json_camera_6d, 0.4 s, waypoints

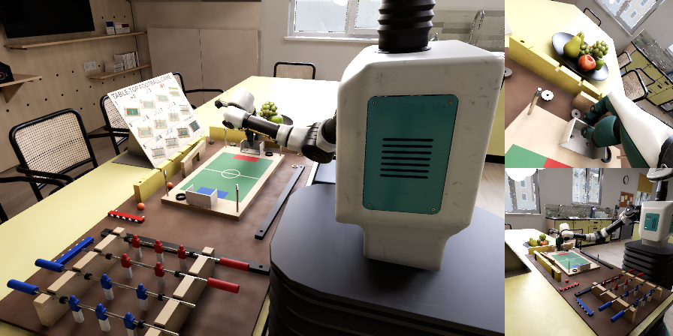R -1 -101 1268, 2 87 49, 44 -45 78, 0, tips 15 39 125, 24 52 126, 6 54 125, -10 43 56, -22 42 51. Base. Camera 1286, 0 -90 -45
{"arm": {"position": [-0.001, -0.101, 1.268], "rotation": [-0.899, -0.201, 0.389, 0.437, -0.448, 0.780], "gripper": 0.000, "thumb": [0.015, 0.039, 0.125], "index": [0.024, 0.052, 0.126], "middle": [0.006, 0.054, 0.125], "ring": [-0.010, 0.043, 0.056], "little": [-0.022, 0.042, 0.051]}, "base": [0.000, 0.000, 0.000]}

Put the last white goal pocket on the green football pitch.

{"arm": {"position": [-0.001, -0.101, 1.268], "rotation": [-0.899, -0.201, 0.389, 0.437, -0.448, 0.780], "gripper": 0.024, "thumb": [0.015, 0.027, 0.125], "index": [0.024, 0.067, 0.126], "middle": [0.006, 0.065, 0.125], "ring": [-0.010, 0.042, 0.059], "little": [-0.021, 0.040, 0.054]}, "base": [0.000, 0.000, 0.000]}
